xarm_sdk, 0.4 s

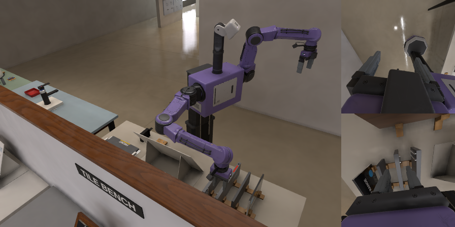R 516 -392 176, 0 0 -100, -93 -37 0, 44. L 346 466 498, 0 0 -100, 0 -100 0, 94. Base. Camera 1065 -977 1157, -71 43 -56, 55 83 -6
right.set_servo_cartesian([515.9, -392.1, 176.1, 179.7, -0.2, -68.3])
right.set_gripper_position(396)
left.set_servo_cartesian([345.6, 465.7, 498.1, -180.0, 0.0, 0.0])
left.set_gripper_position(850)
base.move(0.0, 0.0, 0.0)

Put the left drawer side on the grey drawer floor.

right.set_servo_cartesian([518.1, -387.3, 149.8, 180.1, -0.1, -69.5])
left.set_servo_cartesian([345.2, 465.2, 498.4, -180.0, -0.1, 0.0])
